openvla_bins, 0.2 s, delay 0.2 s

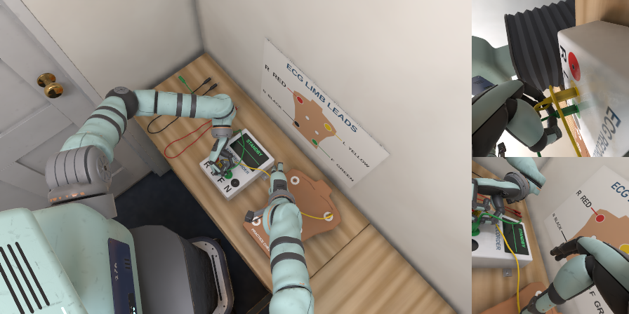R 111 78 930, 5 17 98, 9 -98 17, 81, tips 13 -10 103, 18 89 104, 3 90 105. L -21 53 1013, 55 80 24, 72 -60 35, 0, tips 13 -31 90, 17 -45 92, 5 -38 53. Base. Camera 1056, -3 -34 -94

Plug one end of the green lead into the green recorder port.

128 128 128 128 128 128 255 128 128 128 128 128 128 128 128 128 127 127 126 128 128 128 0 128 129 128 128 127 129 128 128 128 128 128 128
